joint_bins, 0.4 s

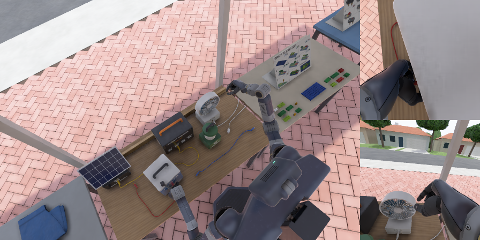R joints 49 66 -20 92 47 -90 34, 581 -366 369, 43 40 -81, 87 -43 25, 0, tips 15 35 125, 16 58 125, 6 43 74, -10 40 66, -22 39 60. L joints 75 38 -78 109 33 -97 125, 454 274 36, 40 -54 -74, 9 -78 62, 13, tips 18 -27 106, 18 -65 108, 7 -44 67, -10 -42 59, -21 -40 53. Torso joints 551. Base. Camera 122 294 1426, 44 -25 -87, -67 -74 -13

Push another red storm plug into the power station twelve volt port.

128 128 128 128 128 128 128 2 128 128 128 128 128 128 128 128 128 128 128 128 128 128 128 128 128 128 128 128 128 128 31 128 127 128 128 129 129 127 128 131 128 129 132 128 128 128 128 128 128 128
